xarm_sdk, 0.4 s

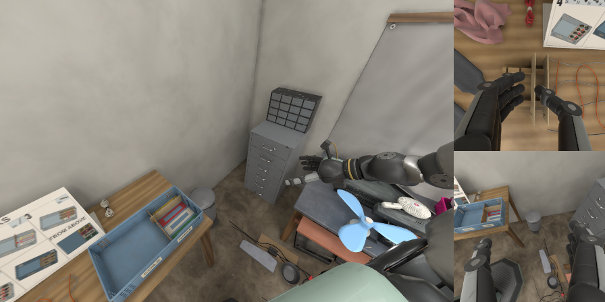R 400 -393 406, 68 38 -62, 43 -90 -8, 126, tips 0 -75 145, 23 74 147, 0 74 147, -23 74 147. L 258 773 139, 46 23 -85, 47 -89 1, 16, tips 0 18 145, 23 -16 147, 0 -15 146, -23 -15 147. Base. Camera 132 -27 816, 73 -26 -64, -33 -94 0
right.set_servo_cartesian([400.1, -393.5, 406.3, -172.8, -51.0, 20.2])
right.set_gripper_position(850)
right.move_thumb(0.0, -75.3, 145.1)
right.move_index(23.0, 73.6, 146.7)
right.move_middle(0.0, 73.6, 146.7)
right.move_ring(-23.0, 73.6, 146.7)
left.set_servo_cartesian([258.3, 772.9, 138.6, 179.2, -31.3, 28.1])
left.set_gripper_position(106)
left.move_thumb(0.0, 17.9, 144.9)
left.move_index(23.0, -15.9, 146.8)
left.move_middle(0.0, -15.5, 146.3)
left.move_ring(-23.0, -15.3, 146.8)
base.move(0.0, 0.0, 0.0)

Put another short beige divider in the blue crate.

right.set_servo_cartesian([399.9, -392.8, 406.6, -172.7, -51.0, 20.2])
left.set_servo_cartesian([234.0, 786.5, 114.6, 180.1, -29.9, 30.2])
left.set_gripper_position(104)
left.move_thumb(0.0, 18.0, 144.9)
left.move_index(23.0, -16.0, 146.7)
left.move_middle(0.0, -15.6, 146.2)
left.move_ring(-23.0, -15.2, 146.8)
base.move(0.0, -0.1, 0.0)
